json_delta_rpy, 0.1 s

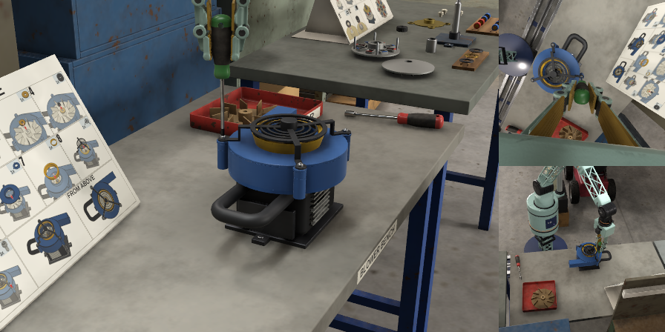R 830 -49 310, 0 -1 -100, 100 -7 0, 30. Base. Camera 817 1106 603, -3 -92 -40, -100 3 0

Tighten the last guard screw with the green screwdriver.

{"arm": {"rotation": {"roll": -0.1, "pitch": -0.1, "yaw": -8.5}, "grip": 0.00}}
